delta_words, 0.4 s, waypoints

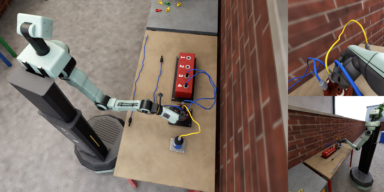R 186 1331 602, 73 54 43, 53 -5 -84, 0, tips 25 46 125, 26 63 127, 8 54 76, -14 52 68. Base. Camera 2345, -5 88 48, 100 6 0

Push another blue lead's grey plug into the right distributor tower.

R left 2 down 19 away 2 tipaway 1 tipleft 1t503529483i506473483m500500500r500500500 B500500500
